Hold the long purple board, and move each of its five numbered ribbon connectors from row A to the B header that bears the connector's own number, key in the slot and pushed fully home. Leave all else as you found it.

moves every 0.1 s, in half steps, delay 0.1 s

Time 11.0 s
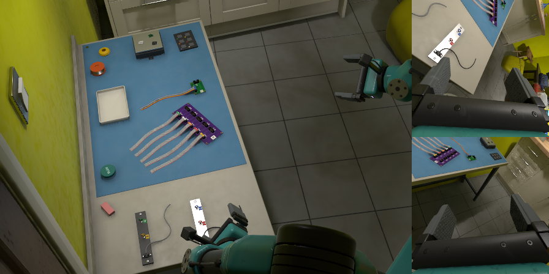C551 R576751498423538551528447580094 L490772399485549586564438546094

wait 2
L499504504497500501500
L497510512496502499500
L495516521491504499500
L494522530488506499500
L491526538484506501500
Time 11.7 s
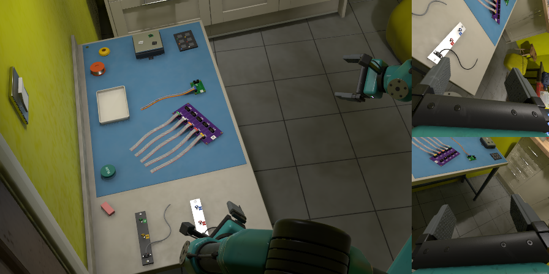C551 R576751498423538551528447580094 L489775402487553584565441548094

L488530545482506502500
L486534556481506504500
L483532564478504507500
L481530570478502511500
L479528580478502514500
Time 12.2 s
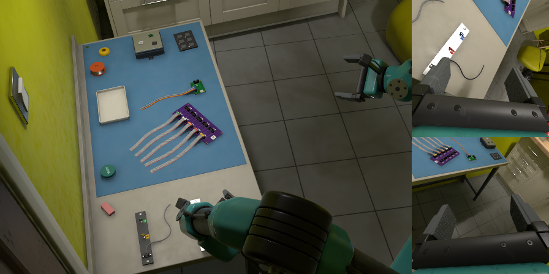C551 R576751497423538551528447580094 L485783416489567573569452554094

L477524586480500515500
L478516599484498520500
L481508603486498524500
L484500612489498527500
L489490616495496528500
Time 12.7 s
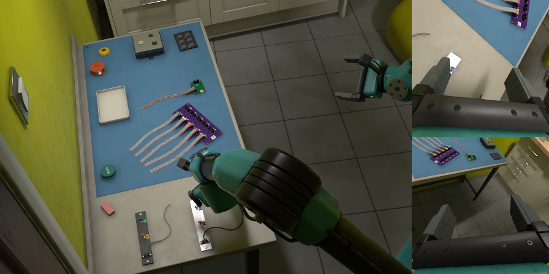C551 R576751498423538551528447580094 L480788442476575562576475560094

L493484616498494528500
L500476616502494528500
L507470614508496527500
L515468609509498526500
L518468595510498524500
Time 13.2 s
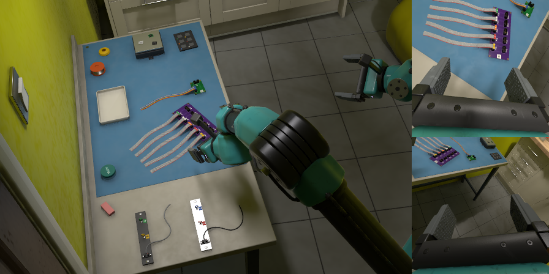C551 R576751498423538551528447580094 L479783473456565562578493563094

L520468584511498520500
L522472571511498515500
L518476556510498514500
L515484539508500510500
L510490521504500505500
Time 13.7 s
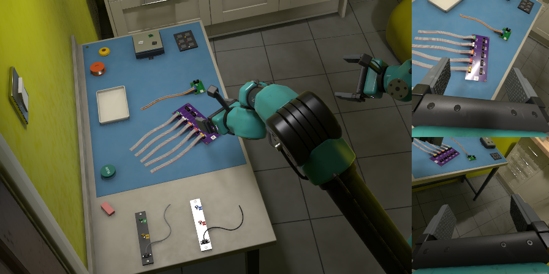C551 R576751498423538551528447580094 L484776492446551566577500564094

L504498508
hold
L500500500
hold
L499502502500500500460
L494516508500500500460
L489532517498500499460
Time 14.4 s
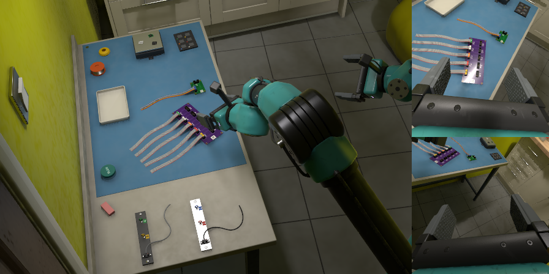C551 R576751498423538551527447580094 L485775494445550567577500564093

L485550526498500499460
L482560529500500500460
L482564529500500500460
L485556526500500500463
L488550521
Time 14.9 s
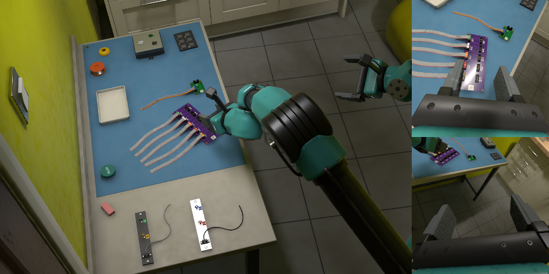C551 R576751498423538551528447580094 L481789501445551566577500563048

L491546516
L493538510
L494532508
L497522505
L501516503
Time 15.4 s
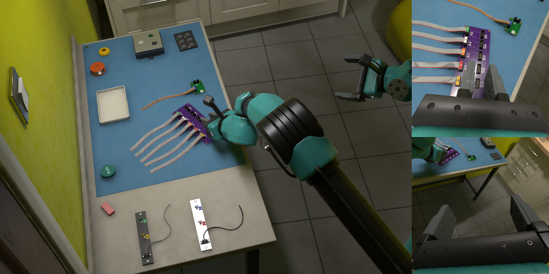C551 R576751498423538551528447580094 L479800505445551566577500563020

L500512500
L500514500
L501512498
L500510500
L500506500
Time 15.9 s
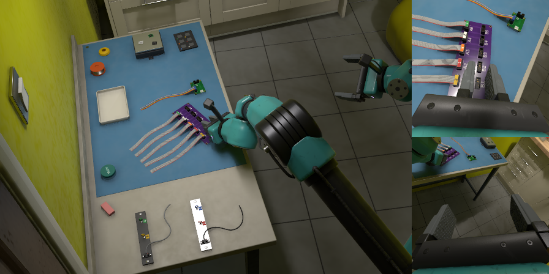C551 R576751498423538551527447580094 L479804505445551566577500563020

hold
hold
R478502504497498498460 L500504500500498500494
R452506511494494498460 L500506500
R424510516489490498460 L499506502
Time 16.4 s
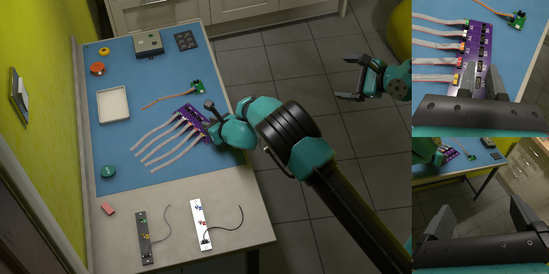C551 R574751498423539550527448581089 L479805505445551566577500564019

R407512519488488497460 L499502502501500498486
R397514519486488495460
R397514519487488494460
R396512521486486493500 L500502500
R399512520486486493500
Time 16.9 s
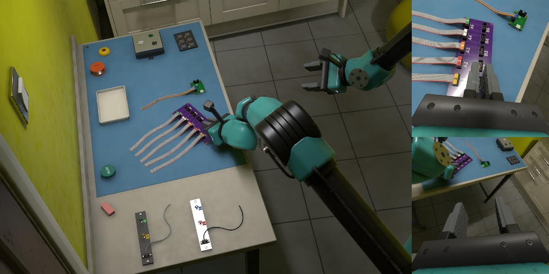C551 R549755503420547537516457589044 L479805505445551566577499564008

R396514521488488492500 L501502498500504500500
R394516520488488492500 L503502495500508500500
R397518519487488491500 L504502491500512500500
R397520519486488488500 L508502488500516500500
R400522519489488488500 L511502488500518500500
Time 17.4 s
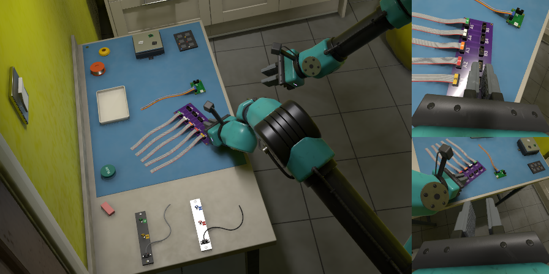C551 R521760509421557521502468595022 L479805504449551569580499560008

R399526516490488486500 L511502488500518500500
R399534513488488482500 L509502487500520500500
R403538511487488479500 L510502485499520502500
R411546507489490478500 L509502487499520502500
R412558501491490474500 L509502487500520500500
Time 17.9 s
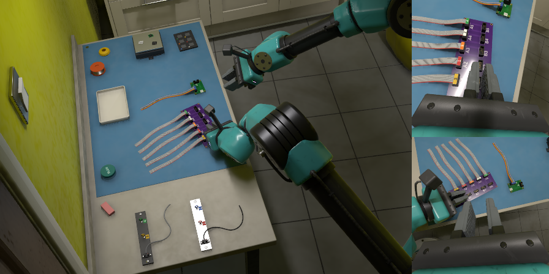C551 R494768513429570505487479597022 L482805501461551577589500546008

R421570492491490470500 L506502487500518500500
R434576484490492469500 L507502490500516500500
R448582477493492468500 L506502492500514500500
R463580472494492469500 L505502493500510500500
R475564473497496476500 L503506495
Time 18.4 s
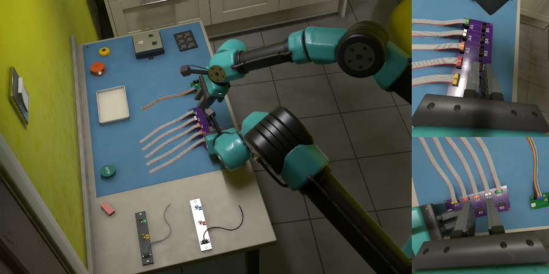C551 R474787510452587493474494597022 L484805498473551582595500531008

R485544480499498484500 L501510498
R495522489498498492500 L501512498
hold
R499500502
L501512498498502499500
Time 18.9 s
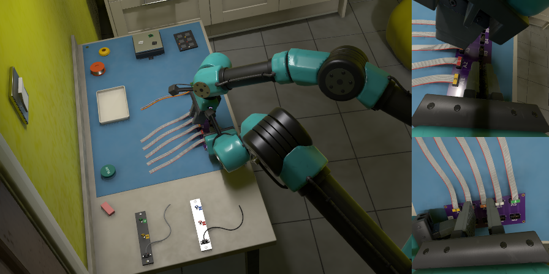C551 R471797506464593489471500596022 L484805498475550583596500529008

hold
hold
R497506501
R492514502
R489524502
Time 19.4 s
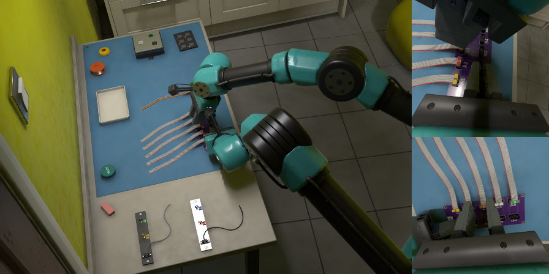C551 R470798506464593489471500596022 L484805498475550583596500529008

R490528500
R494524501
R497518501
R499512502
R500508500
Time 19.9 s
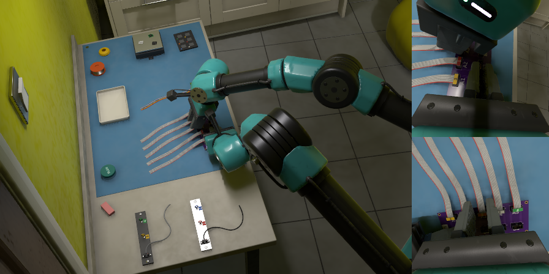C551 R468804506464593489471500596022 L484805498475550583596500529008

R500504500
hold
hold
R500502500500500500497
hold
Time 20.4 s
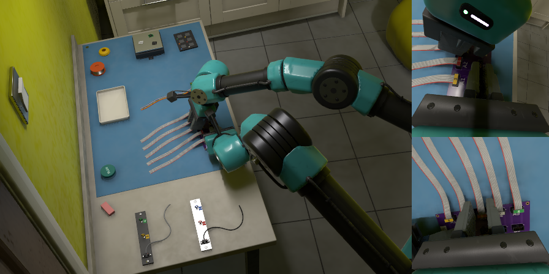C551 R468805506464593489471500596022 L484805498475550583596500529008

R500504500 L501516498
L501522498
R500504500 L501526498
R500504500501498498481 L501532498
hold
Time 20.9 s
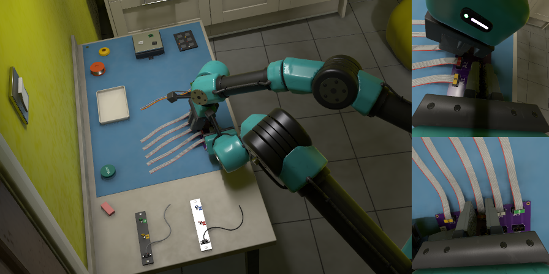C551 R468805506464593489471500596017 L484805498475550583596500529008

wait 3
R500500500
R500496500
R500492500
R500490500
R500488500
R500484500
R500484500
R499482502
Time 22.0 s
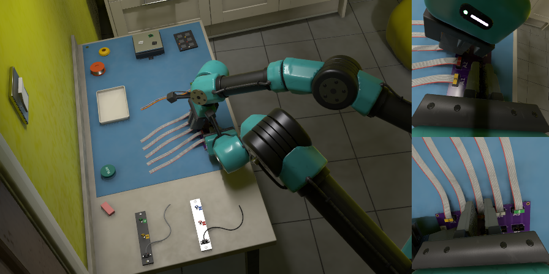C551 R469805506465593489470500596016 L484805498475549583596500529008

hold
R500498500
hold
hold
hold
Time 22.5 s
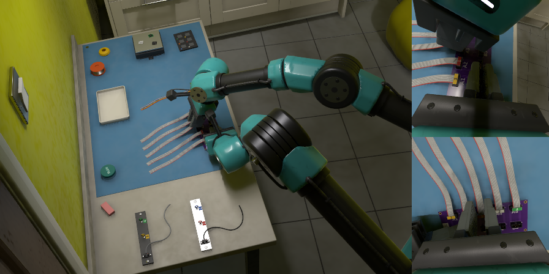C551 R469802506465593489471500596016 L484805498475549583596500529008

hold
R499502502
hold
R499502502
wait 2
R497498525 L501522498
R497494551 L501514498
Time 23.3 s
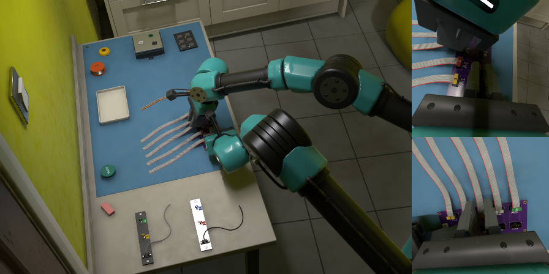C551 R468802507465593489470500596016 L484805498475549583596500529008

R504496566497502501500 L501512498
R513498567
R522504554 L501510498
R524506536
R515508517
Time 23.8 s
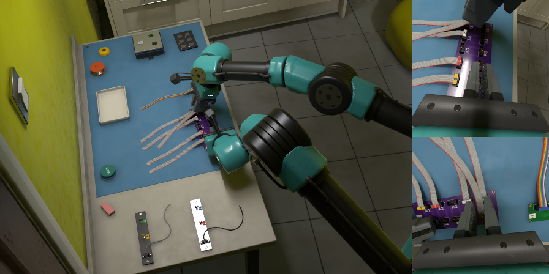C551 R472802523465593489471501596016 L484805498475549583596500529008

R505510506
hold
R500502500
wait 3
R500502500
R500504500
R500508500
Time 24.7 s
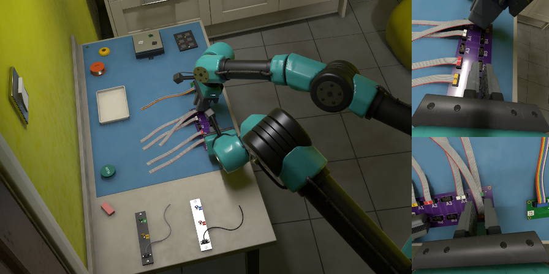C551 R473803524465593489471501596016 L484805498475549583596500529008

R500510500
R500510500
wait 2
R500514500
R500520500
R500524500
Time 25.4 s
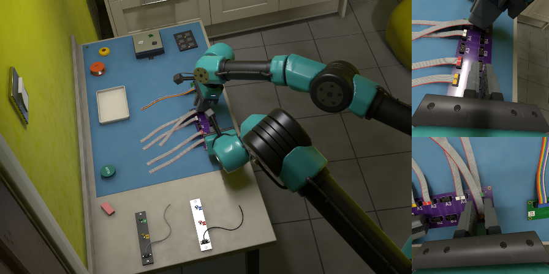C551 R473804524464593489471501596016 L484805498475550583596500529008

R500526500
R500526500
R500520500
R500510500
R500500500
R500498500
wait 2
R500498500500500500510 L501510498497500498510
R500498500500500500506 L501510498497500498507
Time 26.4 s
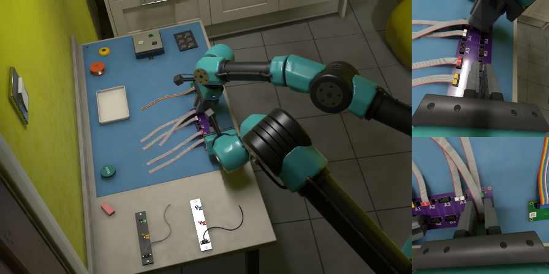C551 R473805524465593489471501596016 L484805498475550583596500529008

hold
hold
R500496500 L500506500
R500490500 L500498500498498499500
R500486490 L502488497
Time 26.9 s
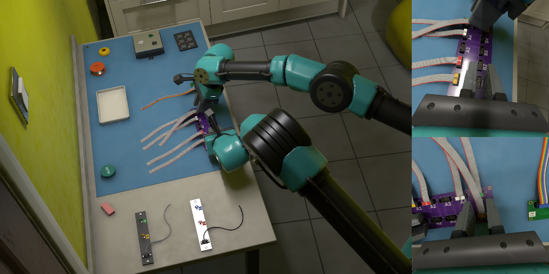C551 R473804524465593489471501596022 L484805498475551583596499529015

R499486473 L504482491
R500488454 L504484483501492498500
R500494440 L504492481505480496500
R501496431 L502496482509472494485
R500498430 L505500486509470494500
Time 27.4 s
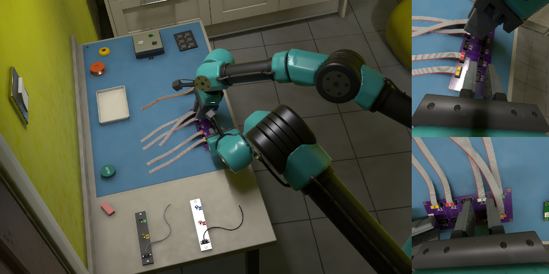C551 R473802513465593489471500596022 L485802494468549581592496539015

R500500430 L505502489507468493500
R501504431 L501506491507468493500
R501502435 L498510492509468494500
R500504447 L499512494509470494500
R500506464 L499514497506476495500
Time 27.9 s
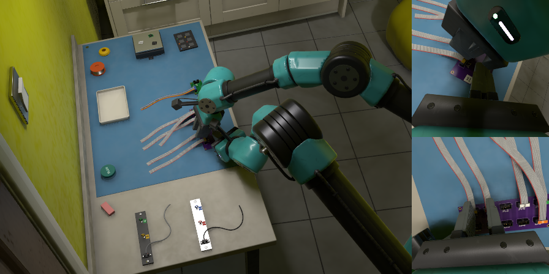C551 R473802494464593489471500596022 L485804491448545572576487563000

R500512486 L498514499
R499512497 L500512500
R500512500 L500510500500500500500
R500508500
hold
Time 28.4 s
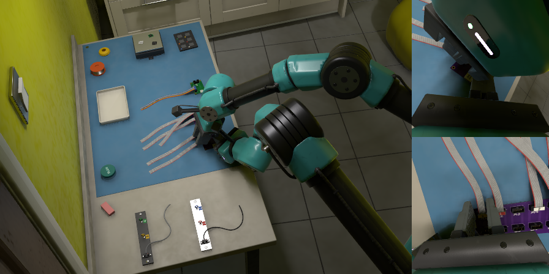C551 R473805491465593489471501596022 L485805491443544569571484569000

hold
hold
hold
R500498500
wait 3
R500502500502500501497
L500510500
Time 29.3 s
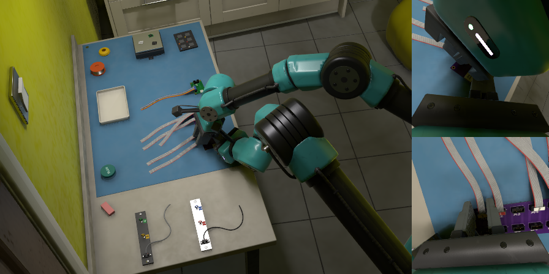C551 R473805491464593489471500596022 L485805491443544569571484569000

R499502502 L500514500
R499504502 L500520500
R500504500 L500526500
L500530500
R500502500501500498497 L500532500
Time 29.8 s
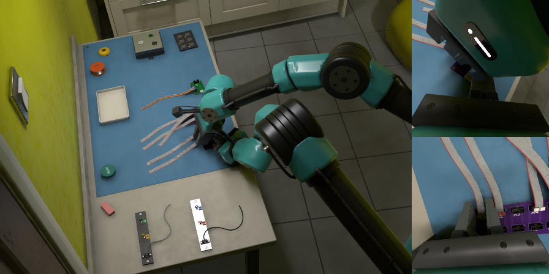C551 R473805491464593490471500596020 L485805491442543569571484569000

R500502500501500498490
R500502500498500499490
R500500500498500499490
R500498500500500500492
R500494500500500500492
R499492502500500500492
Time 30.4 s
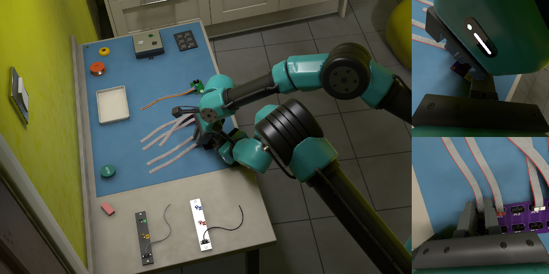C551 R473805491465593490471500596016 L485805491442542570571484569000

R499490502
R499486502
R499484502
R500486500
R500494500
R500500500
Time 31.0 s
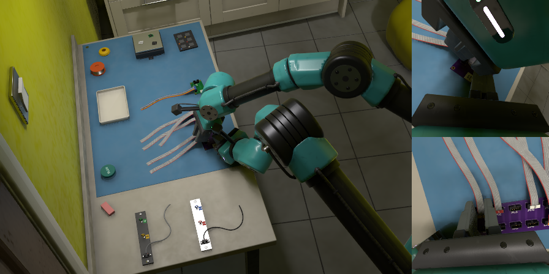C551 R473802491464593490471499596016 L485805491442542570571484569000

hold
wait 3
R500504500
hold
hold
hold
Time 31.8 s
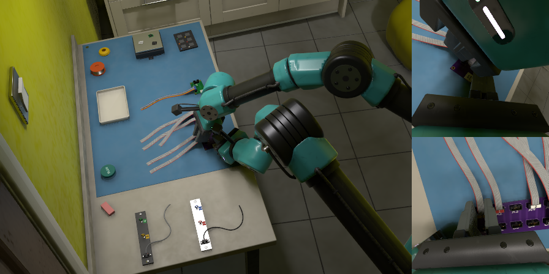C551 R473803491465593490471500596016 L485805491442542570571484569000

R500498532 L500520500
R503494560 L500512500
R510494574 L500510500
R514496568
R517502550
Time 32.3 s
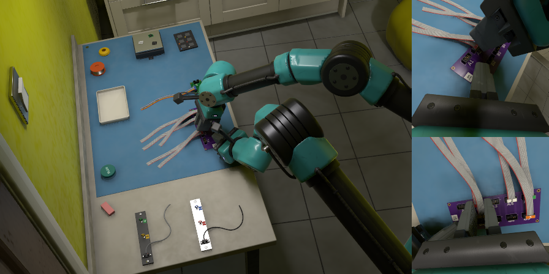C551 R474802503465593489471500596016 L485805491442544569571484569000

R517506528
R511508512500500500500
R504508505 L501510498
hold
R500502500
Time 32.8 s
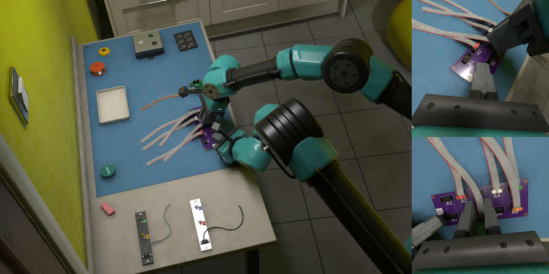C551 R477803509465593489471500596016 L485805491442544569571484569000

hold
hold
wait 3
R500498500
hold
hold
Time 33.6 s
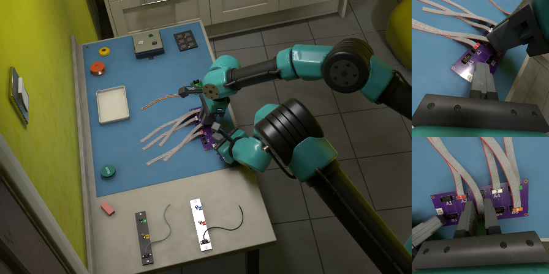C551 R477803509465593489471500596016 L485805491442544569571484569000

hold
R498502499
R497504501
R499508502
R500510500
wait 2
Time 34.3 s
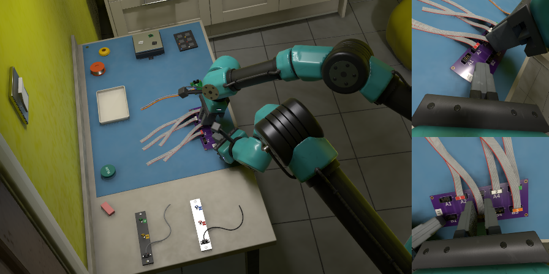C551 R477804509464593490471500596016 L485805491442544569571484569000

R501502498
R501498498
R501496498
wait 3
R499502502
R499504502498498499500
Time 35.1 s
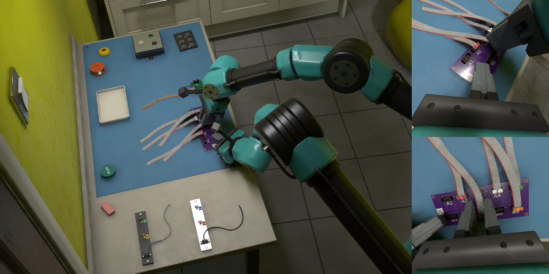C551 R477803509465593489471500596016 L485805491442544569571484569000

R500508500
R500510500
hold
R500508500
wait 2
R500514500
R500520500
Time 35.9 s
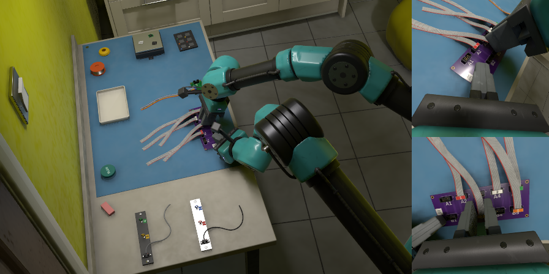C551 R477804509465593488470501595016 L485805491442544569571484569000

R500524500
R500526500
hold
R500518500
R500508500
